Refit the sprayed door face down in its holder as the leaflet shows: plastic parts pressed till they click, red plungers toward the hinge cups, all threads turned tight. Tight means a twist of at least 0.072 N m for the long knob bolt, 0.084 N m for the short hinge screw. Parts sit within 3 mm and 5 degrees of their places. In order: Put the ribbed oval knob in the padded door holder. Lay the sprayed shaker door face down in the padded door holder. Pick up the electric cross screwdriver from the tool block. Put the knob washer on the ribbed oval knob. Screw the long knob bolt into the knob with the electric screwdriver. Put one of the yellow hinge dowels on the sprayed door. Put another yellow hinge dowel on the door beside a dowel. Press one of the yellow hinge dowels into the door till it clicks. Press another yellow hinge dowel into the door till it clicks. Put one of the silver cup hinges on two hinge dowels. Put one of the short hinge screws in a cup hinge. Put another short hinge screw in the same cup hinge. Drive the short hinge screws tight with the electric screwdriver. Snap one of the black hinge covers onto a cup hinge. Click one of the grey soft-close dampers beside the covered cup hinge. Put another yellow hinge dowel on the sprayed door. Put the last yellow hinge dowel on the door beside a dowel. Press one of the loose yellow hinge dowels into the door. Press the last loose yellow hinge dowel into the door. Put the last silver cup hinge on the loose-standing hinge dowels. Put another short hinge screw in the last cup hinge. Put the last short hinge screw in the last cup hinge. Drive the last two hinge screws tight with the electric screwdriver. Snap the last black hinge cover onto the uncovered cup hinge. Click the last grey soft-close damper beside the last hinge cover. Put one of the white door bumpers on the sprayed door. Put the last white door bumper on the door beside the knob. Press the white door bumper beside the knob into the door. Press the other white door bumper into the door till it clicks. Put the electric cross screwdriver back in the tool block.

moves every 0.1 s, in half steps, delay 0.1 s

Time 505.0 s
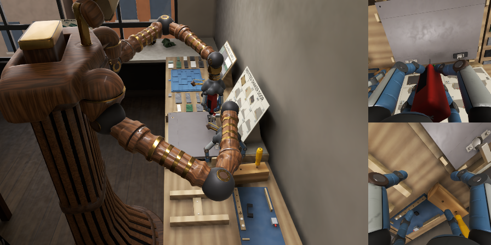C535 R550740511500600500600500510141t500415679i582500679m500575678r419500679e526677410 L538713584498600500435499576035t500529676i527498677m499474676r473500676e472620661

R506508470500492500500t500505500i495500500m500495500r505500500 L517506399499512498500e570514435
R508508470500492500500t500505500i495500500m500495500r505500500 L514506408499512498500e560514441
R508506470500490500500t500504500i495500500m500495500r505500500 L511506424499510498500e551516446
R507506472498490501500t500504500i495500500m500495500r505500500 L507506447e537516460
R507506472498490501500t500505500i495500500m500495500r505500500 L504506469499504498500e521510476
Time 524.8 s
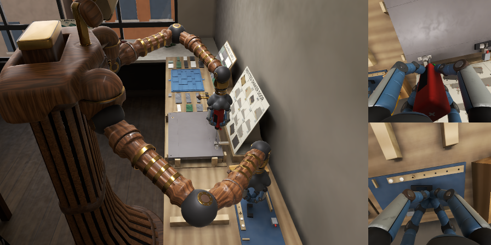C535 R576759466500600501581500559005t500488678i512499678m501513677r489500678e510675386 L545723567499600501442498581035t500529676i527498675m498475676r472501676e487628649

Rt500502499
L495524504
hold
hold
hold
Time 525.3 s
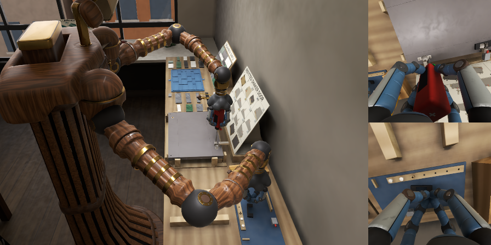C535 R576759466500600501581500559005t500488678i512499678m501513677r489500678e510675386 L545723567499600502442498581035t500529676i526498675m498475676r472501676e487628649

hold
L496522501
L494522502
hold
hold
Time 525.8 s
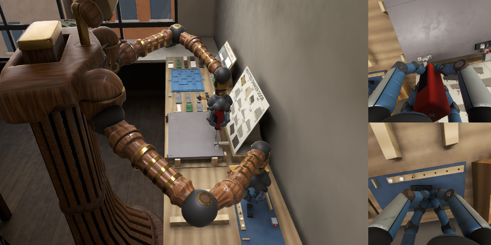C535 R576759466500600500581500559005t500488678i512499678m501513677r489500678e510675386 L545724567499600502442498581035t500529675i527498675m498475676r472501676e488629649

hold
hold
L495520504
hold
hold
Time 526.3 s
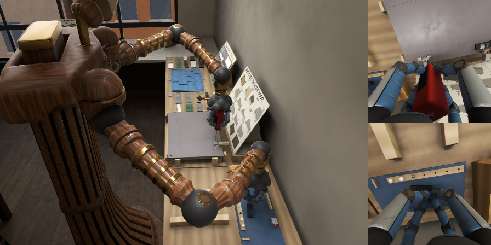C535 R576759466500600500581500559005t500488678i512499678m501513677r489500678e510675386 L545724567499600502442498581035t500529676i527498675m498475676r472501676e488629649

hold
hold
L494520502
hold
hold
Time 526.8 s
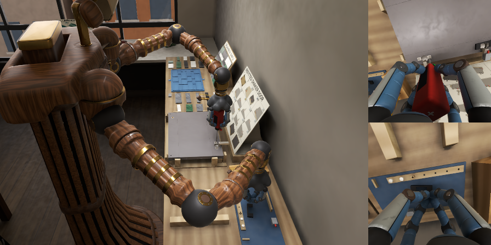C535 R576759466500600500581500559005t500488678i512499678m501513677r489500678e510675386 L545724567500600502442498581035t500529676i527498675m498475675r472501676e488629649

hold
hold
hold
hold
L494522502
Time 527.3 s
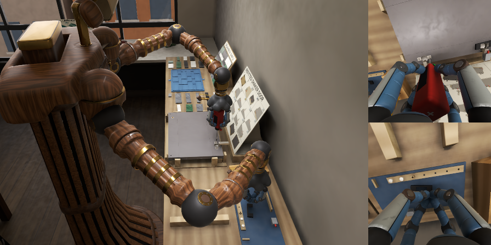C535 R576759466500600500581500559005t500488678i512499678m501513677r489500678e510675386 L545724567500600502442498581035t500529676i527498675m498475676r472501676e488629649

hold
hold
L495522504
hold
hold
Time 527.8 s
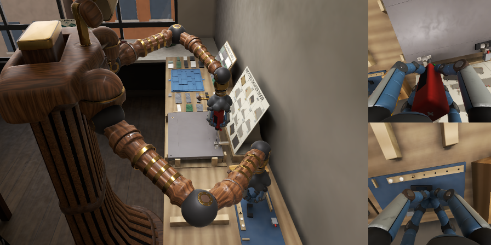C535 R576759466500600500581500559005t500488678i512499678m501513677r489500678e510675386 L545724567500600502442498581035t500529676i527498675m498475675r472501676e488629649

hold
L493524505
L495524504
hold
hold
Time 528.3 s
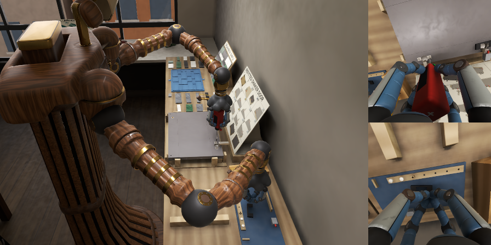C535 R576759466500600500581500559005t500488678i512499678m501513677r489500678e510675386 L545724567500600502442498581035t500529676i527498675m498475675r472501676e488629649

hold
hold
hold
hold
hold
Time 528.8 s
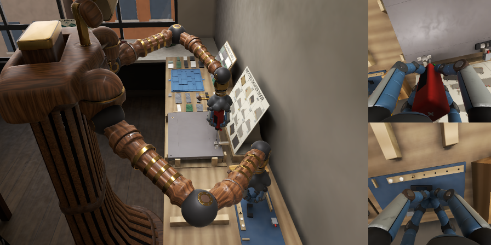C535 R576759466500600500581500559005t500488678i512499678m501513677r489500678e510675386 L546724567500600502442498581035t500529676i527498675m498475675r472501676e488629649

hold
L495526504
hold
hold
hold
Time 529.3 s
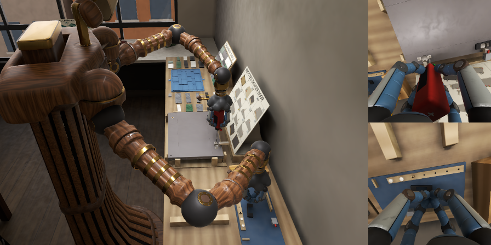C535 R576759466500600500581500559005t500488678i512499678m501513677r489500678e510675386 L546724567500600502442498581035t500529676i527498675m498475675r472501676e488629649

hold
hold
hold
hold
hold
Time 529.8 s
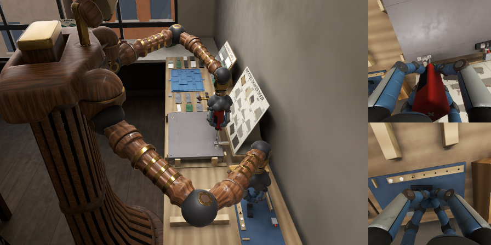C535 R576759466500600500581500559005t500488678i512499678m501513677r489500678e510675386 L546724567500600502442498581035t500529676i527498675m498475675r472501676e488629649

hold
hold
hold
hold
hold
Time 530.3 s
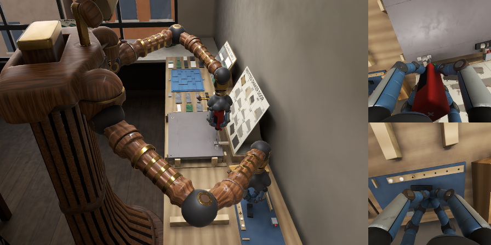C535 R576759466500600500581500559005t500488678i512499678m501513677r489500678e510675386 L546724567500600502442498581035t500529676i527498675m498475675r472501676e488629649

hold
hold
hold
hold
hold
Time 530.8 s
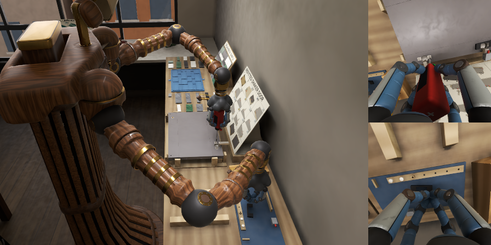C535 R576759466500600500581500559005t500488678i512499678m501513677r489500678e510675386 L546724567500600502442498581035t500529676i527498675m498475675r472501676e488629649

hold
hold
hold
Rt500503499
hold
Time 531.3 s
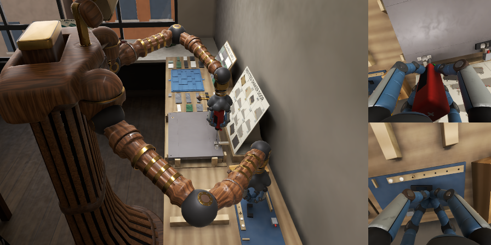C535 R576759466500600500581500559005t500488678i512499678m501513677r489500678e510675386 L546724567500600502442498581035t500529676i527498675m498475675r472501676e488629649

hold
hold
hold
hold
hold
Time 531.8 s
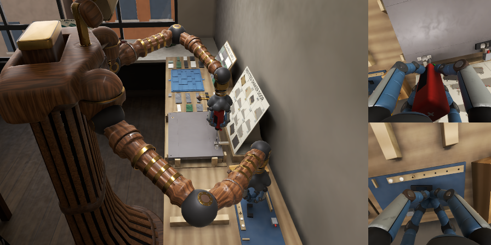C535 R576759466500600500581500559005t500488679i512499678m501513677r489500678e510675386 L546724567500600502442498581035t500529676i527498675m498475675r472501676e488629649

hold
hold
hold
hold
hold
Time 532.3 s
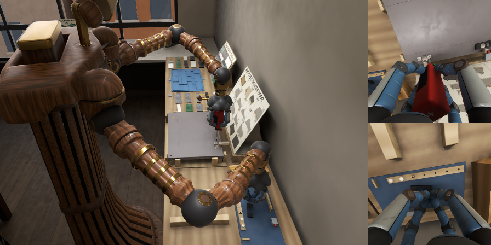C535 R576759466500600500581500559005t500488679i512499678m501513677r489500678e510675386 L546724567500600502442498581035t500529676i527498675m498475675r472501676e488629649

hold
hold
hold
hold
hold
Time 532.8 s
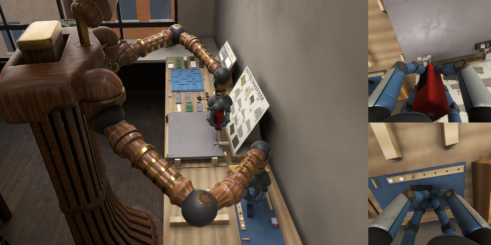C535 R576759466500600500581500559005t500488679i512499678m501513677r489500678e510675386 L546724567500600502442498581035t500529676i527498675m498475675r472501676e488629649

hold
hold
hold
hold
hold
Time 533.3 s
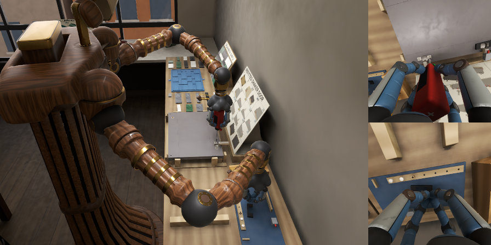C535 R576759466500600500581500559005t500488679i512499678m501513677r489500678e510675386 L546724567500600502442498581035t500529676i527498675m498475675r472501676e488629649

hold
hold
hold
hold
hold
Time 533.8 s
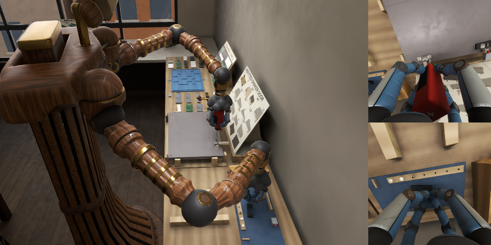C535 R576759466500600500581500559005t500488679i512499678m501513677r489500678e510675386 L546724567500600502442498581035t500529676i527498675m498475675r472501676e488629649

hold
hold
hold
hold
hold
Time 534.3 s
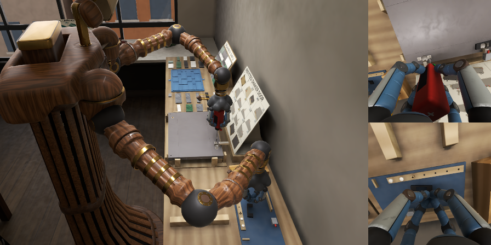C535 R576759466500600500581500559005t500488679i512499678m501513677r489500678e510675386 L546724567500600502442498581035t500529676i527498675m498475675r472501676e488629649

hold
hold
Rt500502498
hold
hold
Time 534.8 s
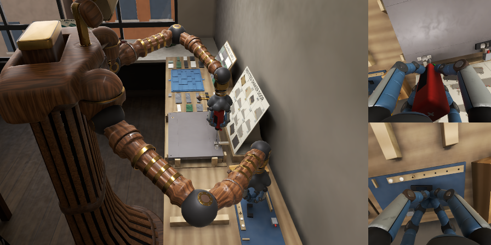C535 R576759466500600500581500559005t500488678i512499678m501513677r489500678e510675386 L546724567500600502442498581035t500529676i527498675m498475675r472501676e488629649

Rt500502499
hold
hold
hold
hold
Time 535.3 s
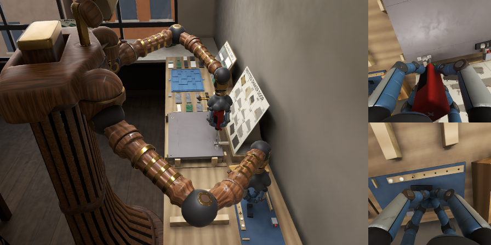C535 R576759466500600500581500559006t500488678i512499678m501513677r489500678e510675386 L546724567500600502442498581035t500529676i527498675m498475675r472501676e488629649

hold
hold
hold
hold
hold
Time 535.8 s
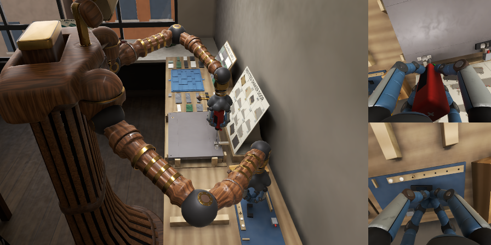C535 R576759466500600500581500559006t500488678i512499678m501513677r489500678e510675386 L546724567500600502442498581035t500529676i527498675m498475675r472501676e488629649

Rt500503499
hold
hold
hold
hold
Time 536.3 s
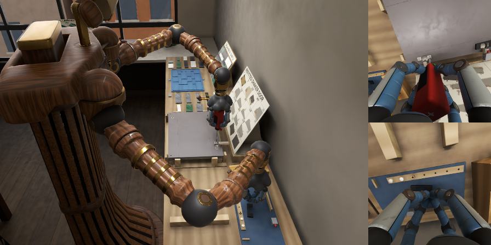C535 R576759466500600500581500559005t500488678i512499678m501513677r489500678e510675386 L546724567500600502442498581035t500529676i527498675m498475675r472501676e488629649

hold
hold
hold
hold
hold
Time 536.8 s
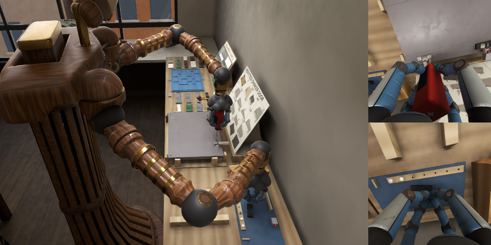C535 R576759466500600500581500559005t500488678i512499678m501513677r489500678e510675386 L546724567500600502442498581035t500529676i527498675m498475675r472501676e488629649

hold
hold
hold
hold
hold
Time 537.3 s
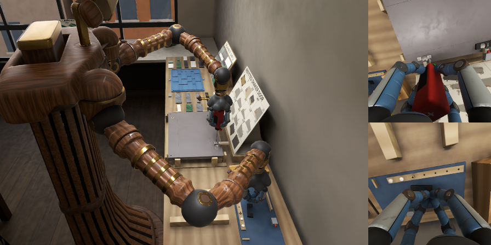C535 R576759466500600500581500559005t500488678i512499678m501513677r489500678e510675386 L546724567500600502442498581035t500529676i527498675m498475675r472501676e488629649

hold
hold
hold
hold
hold
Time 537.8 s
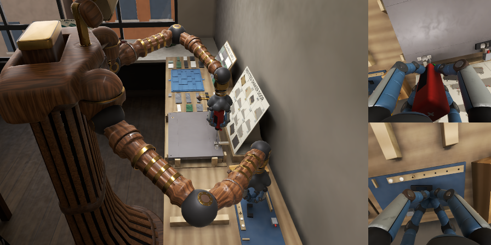C535 R576759466500600500581500559005t500488678i512499678m501513677r489500678e510675386 L546724567500600502442498581035t500529676i527498675m498475675r472501676e488629649

hold
hold
hold
hold
hold
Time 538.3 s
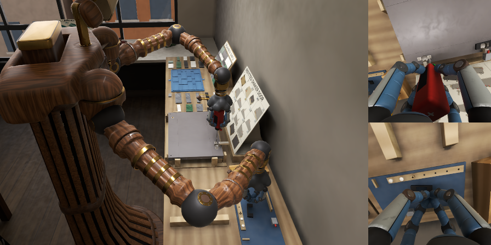C535 R576759466500600500581500559005t500488678i512499678m501513677r489500678e510675386 L546724567500600502442498581035t500529676i527498675m498475675r472501676e488629649

hold
hold
hold
hold
hold
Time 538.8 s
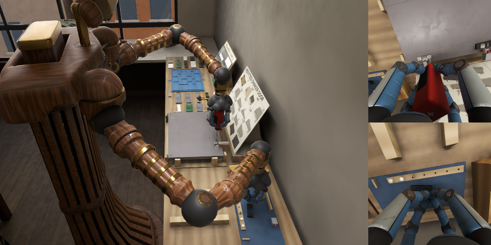C535 R576759466500600500581500559005t500488678i512499678m501513677r489500678e510675386 L546724567500600502442498581035t500529676i527498675m498475675r472501676e488629649

hold
hold
L493524505
L493512505
L494496502
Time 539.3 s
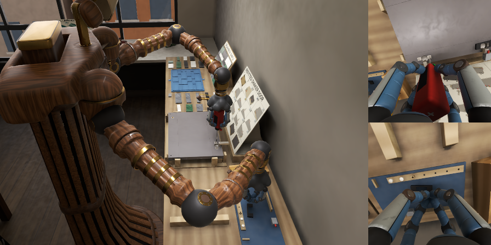C535 R576759466500600500581500559005t500488678i512499678m501513677r489500678e510675386 L545724567499600502442498581035t500529676i527498675m498475675r472501676e488629649

L494482502
L492468503497502499500e493482505
L488462502497502497500
L486466503496500495500
L491480503
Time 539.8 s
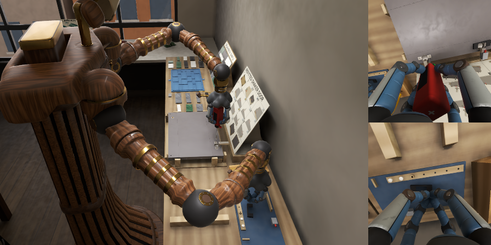C535 R576759466500600500581500559005t500488678i512499678m501513677r489500678e510675385 L544719567500600500442500582035t500530676i527499676m499475676r472501676e485626651

hold
hold
hold
hold
hold
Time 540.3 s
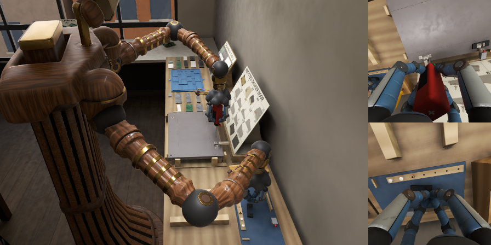C535 R576759466500600500581500559005t500488678i512499678m501513677r489500678e510675386 L544717568501600499442501582035t500530676i527499676m499475676r472501676e484625652

hold
hold
hold
Rt500502499
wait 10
Lm501532479
hold
L498496501
hold
hold
hold
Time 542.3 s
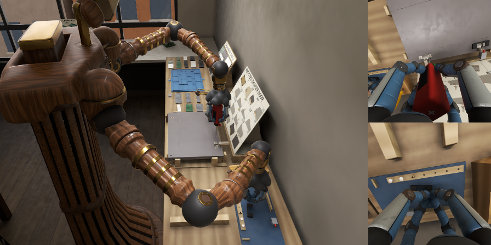C535 R576759466500600500581500559005t500488678i512499678m501513677r489500678e510675385 L544717568501600499442501582035t500530676i527499676m499475676r472501676e484625652

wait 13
Li466500478
hold
hold
hold
hold
hold
hold
hold
L496500501
L496514501
L497528503
L497526503
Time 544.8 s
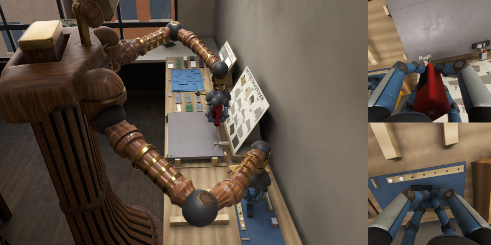C535 R576759466500600500581500559005t500488678i512499678m501513677r489500678e510675385 L544718568501600499442501582035t500530676i527498676m498475676r472501676e484626652

L497518503
L496512501e505508496
L496510501e506504494
L498508501
L498508501
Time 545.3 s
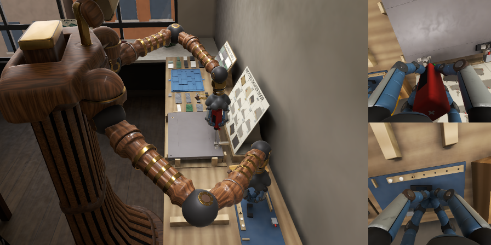C535 R576759466500600500581500559005t500488678i512499678m501513677r489500678e510675385 L544724568501600499442501582035t500530676i527498676m498475676r472501676e485629652

hold
L496508501
Li467502479m502532480r534499479
hold
hold
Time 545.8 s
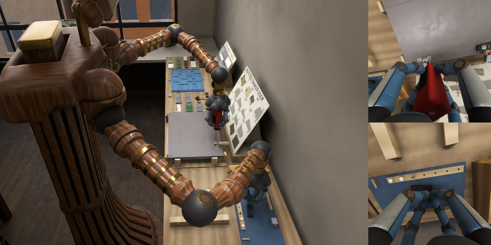C535 R576759466500600500581500559005t500488678i512499678m501513677r489500678e510675386 L544725568501600499442501581035t500530676i526497676m497475676r472502676e485629652

hold
Li469505480m506532480r535496478
hold
Li472508482m511532480r537492478
hold
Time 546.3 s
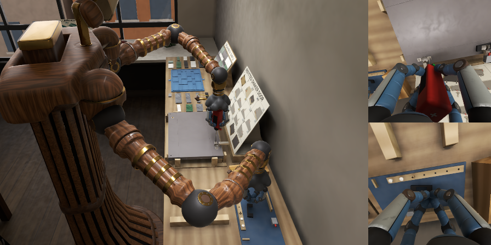C535 R576759466500600500581500559005t500488678i512499678m501513677r489500678e510675386 L544725568502600500441501580034t500529676i523494675m491475675r470506676e485629652

L496508501i472510482m513532480r537490478
hold
Li472511482m514532480r537489477
L496510501
Lt499478488i472513482m515532480r537489477
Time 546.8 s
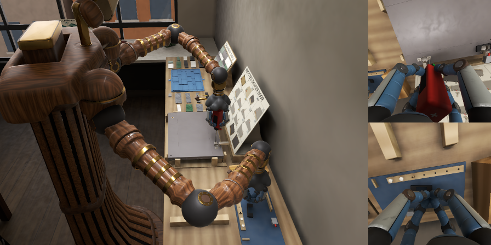C535 R576759466500600500581500559005t500488678i512499678m501513677r489500678e510675386 L544725568502600500440501580035t500529676i523494675m492475675r470505676e485629652

hold
Lt499478488i472513482m515532480r537488477
hold
Lt499478488i472514482m516532480r537487477
Lt499478488i472515482r537486477
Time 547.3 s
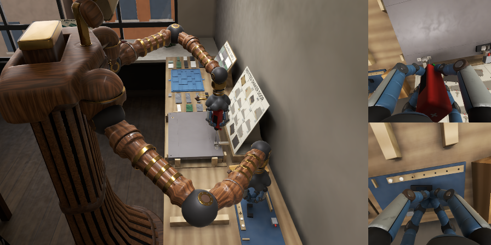C535 R576759466500600500581500559005t500488678i512499678m501513677r489500678e510675386 L544725568502600500440501580035t500529676i524495675m493475675r470505676e485629652

Lt499478488m517532480
Lt499478487r537486476
Lt499478487i472516481r537485476
Lt498478488
Lt498478488m517532479
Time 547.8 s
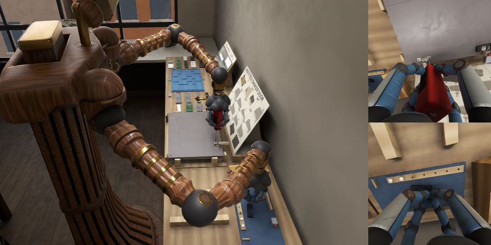C535 R576759466500600500581500559005t500488678i512499678m501513677r489500678e510675386 L544725568502600500440501580035t500529676i524496675m494475676r470504676e485629652

Lt498478488i471516481r537485476
L494510500500506500500t498478487
L494504500500502500500t498478488i471516481r538485475
L494496500500498500500t498478488
L496496499500488500500t498478488i470516481m516532479
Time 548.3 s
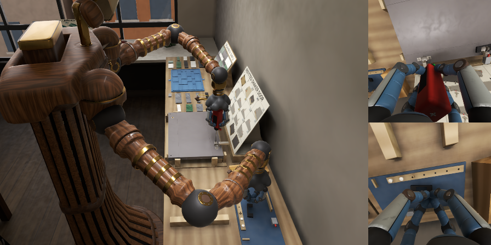C535 R576759466500600500581500559005t500488678i512499678m501513677r489500678e510675386 L544725568502600500438501578035t500529676i525497675m496475676r471502676e485629652

L496498499500480500500t498481490i473514484m513528483r533488480
L494498500500482500500t499492496i487504494m504512494r514496493
L494498500500488500500t500500499i498498499m496500500r498502500e503498497
L496498499500494500500t500501500i498497499m496499500
L498500501502498499500t500501500i499497499m496499500r497502500
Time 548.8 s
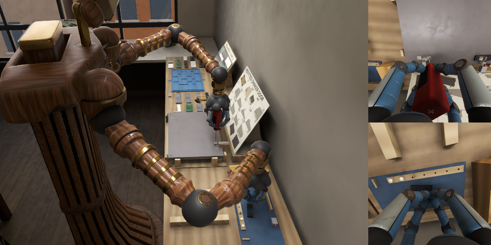C535 R576759466500600500581500559005t500488678i512499678m501513677r489500678e510675385 L544724568501600499425501566039t500532676i528499677m498473676r470501677e485629652

L498500501502498499500t500501500i501499499m499498500r498500500
L498498501500498500500t500503501i502503501m503499501r499498501
L498498501500498500500t500491497i486503494m504514494r515498494
L497498503500496500500t500481491i471502485m503529484r529499485
L496496501t500476487i465500478m501534478r535499479
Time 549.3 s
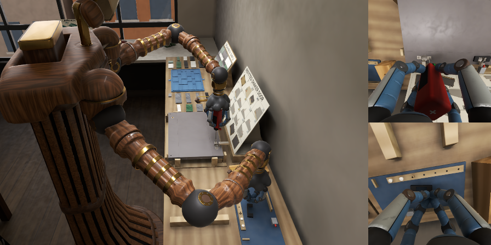C535 R576759466500600500581500559005t500488678i512499678m501513677r489500678e510675386 L544724568501600500424501565037t500531677i527500676m499475676r471501676e485628651

L498494501499498498500m500532479r533500479
L498492501499494498500i467500479
L498492501500490500500
L498494501500488500500
L498496501500488500500
